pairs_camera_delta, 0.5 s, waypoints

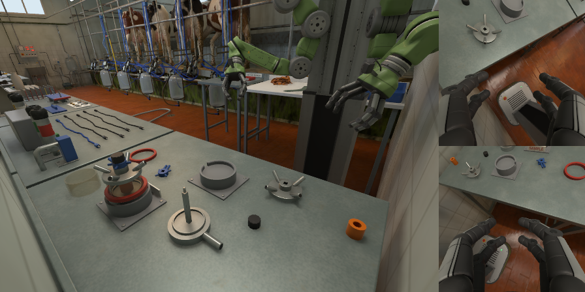R 64 -224 915, -7 97 -22, -94 0 34, 38, tips 18 -35 150, 18 19 148, -18 19 148, -18 -19 148. L 376 -91 614, -51 72 47, -24 -64 73, 87, tips 18 54 147, 18 -48 147, -18 -48 147, -18 48 147. Base. Camera 383, -4 -90 -44

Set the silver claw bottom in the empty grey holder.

R: position x=+0 y=+0 z=+0 grip=+76 thumb thumb_x=+0 thumb_y=-31 thumb_z=-4 index index_x=+0 index_y=+47 index_z=-2 middle middle_x=+0 middle_y=+47 middle_z=-2 ring ring_x=+0 ring_y=-47 ring_z=-2 | L: position x=+0 y=+0 z=+0 grip=-35 thumb thumb_x=+0 thumb_y=-17 thumb_z=+0 index index_x=+0 index_y=+19 index_z=+0 middle middle_x=+0 middle_y=+19 middle_z=+0 ring ring_x=+0 ring_y=-19 ring_z=+0
